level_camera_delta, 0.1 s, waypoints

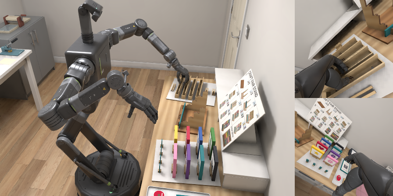R -31 766 956, 0 100 0, 99 0 -16, 96, tips 15 -12 123, 21 106 124, 4 106 125, -13 107 122, -28 104 102. L 246 1059 1727, 0 100 0, -96 0 29, 16, tips 15 -31 125, 24 -62 126, 6 -62 126, -10 -40 66, -21 -39 59. Base. Camera 1128, -1 57 82, 100 1 0

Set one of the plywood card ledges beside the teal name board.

R500500499500500500500t500500500i500500500m500500500r500500500l500500500 L500509500500499500501t500500500i500500500m500500500r500499499l500500500 B500500500
